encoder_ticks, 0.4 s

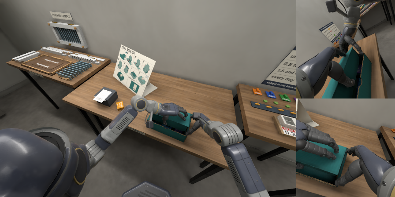R joints 49 30 -73 111 20 -75 53, 487 -84 88, 6 40 -91, 99 -15 0, 96, tips 17 -14 122, 21 104 125, 4 106 125, -12 107 122, -28 105 102. L joints 40 29 -60 101 64 -64 -39, 467 2 115, 17 -37 -91, -37 83 -41, 95, tips 16 9 122, 21 -95 127, 4 -106 125, -12 -107 121, -28 -105 102. Torso joints 566. Base. Head 20 46. Camera 105 28 629, 66 24 -72, 34 -94 0
2605,2388,1216,3308,2276,1196,2646,96,17,-14,122,21,104,125,4,106,125,-12,107,122,-28,105,102,2508,2376,1369,3198,2777,1316,1607,95,16,9,122,21,-95,127,4,-106,125,-12,-107,121,-28,-105,102,566,0,0,2048,2274,2570

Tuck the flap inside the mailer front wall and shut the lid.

2610,2374,1201,3293,2263,1209,2639,89,10,-7,123,18,91,127,4,106,125,-12,107,122,-29,105,102,2491,2397,1365,3200,2752,1301,1643,94,13,8,122,22,-97,127,4,-107,125,-12,-107,122,-28,-105,102,565,0,0,2048,2273,2570
